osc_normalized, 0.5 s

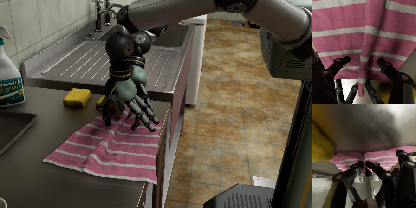R 583 347 40, 5 66 -75, -100 8 0, 0, tips 0 -7 146, 23 78 145, 0 9 148, -23 78 145. L 584 416 34, -1 2 -100, 99 -11 -1, 62, tips 0 40 145, 23 -103 129, 0 -39 147, -23 -103 129. Camera 381 1247 529, 11 -89 -45, -99 -14 4

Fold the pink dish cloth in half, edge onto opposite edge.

[0.000, 0.000, 0.000, 0.000, 0.000, 0.000, 1.00, 0.000, 0.000, 0.000, 0.000, 0.000, 0.000, 0.000, 0.000, 0.000, 0.000, 0.000, 0.000, 0.010, 0.060, 0.157, 0.000, 0.000, 0.000, 0.01, 0.000, 0.000, 0.000, 0.000, 0.000, 0.000, 0.000, 0.000, 0.000, 0.000, 0.000, 0.000]
